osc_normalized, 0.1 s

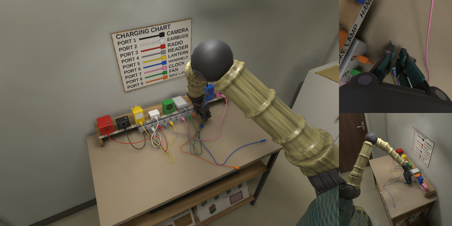R 475 -712 51, -28 -29 -91, -73 69 1, 14. Base. Camera 477 211 852, 18 -74 -64, -98 -19 -5

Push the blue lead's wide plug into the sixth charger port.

[-0.028, 0.105, 0.066, 0.000, -0.001, -0.050, 0.75, 0.000, 0.000, 0.000]
